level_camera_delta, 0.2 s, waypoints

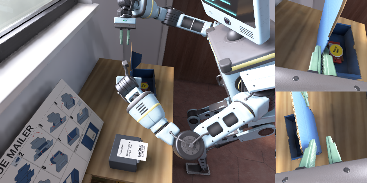R -51 451 842, -2 85 -53, -100 0 3, 22. L -14 565 670, 5 54 84, 100 1 -6, 4. Base. Camera 719, 3 70 72, 100 -4 0

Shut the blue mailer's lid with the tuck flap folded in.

R503503451500500500499 L500500500500500500496
